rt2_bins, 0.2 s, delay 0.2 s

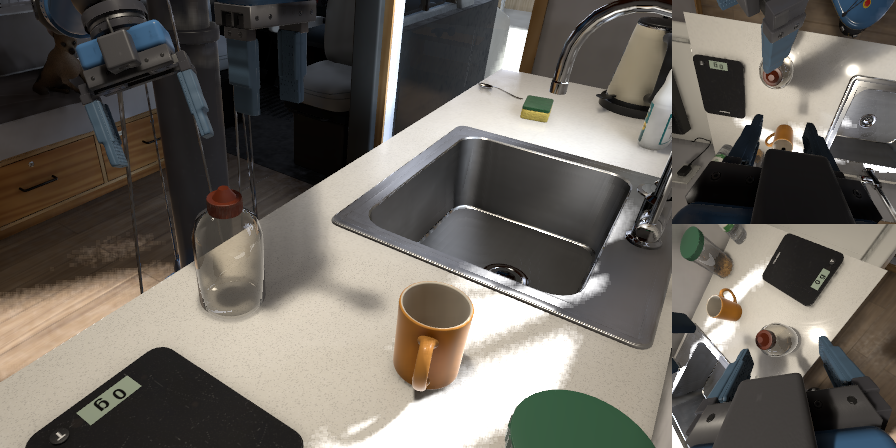R 653 33 1127, 51 27 -82, 3 -95 -30, 94. L 684 157 1189, 9 0 -100, -67 74 -6, 58. Camera 1236 123 1383, -82 17 -54, 17 98 4

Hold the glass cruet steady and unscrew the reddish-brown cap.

0 123 134 129 123 105 142 0 127 118 130 130 124 99 98
